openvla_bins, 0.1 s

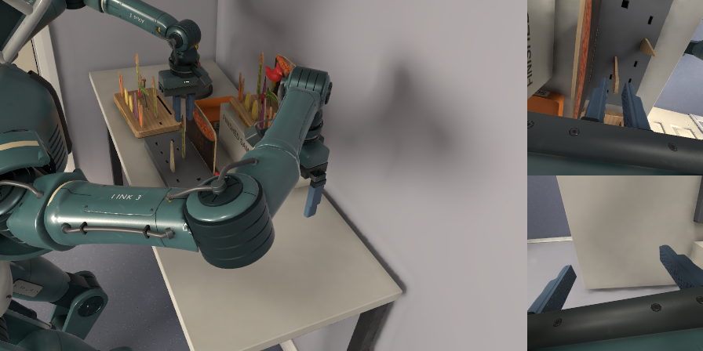R 48 27 855, -10 78 62, -56 -56 61, 110. L -202 -151 1177, -11 78 61, -88 22 -43, 20. Base. Camera 783, 10 -78 -62

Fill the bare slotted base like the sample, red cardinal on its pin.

128 128 128 128 128 128 255 128 132 131 128 128 128 47 128 128 128
